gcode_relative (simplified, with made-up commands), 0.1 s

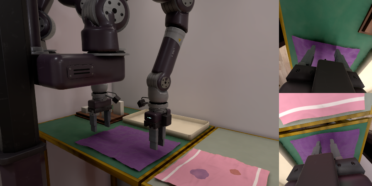R 237 -243 44, -1 1 -100, -100 -1 1, 32. L 231 55 43, 0 0 -100, 100 1 0, 66. Base. Camera -338 -641 361, 75 63 -19, 64 -77 0

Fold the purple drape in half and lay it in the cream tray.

T2 G91 G1 X-0.5 Y1.1 Z-0.6
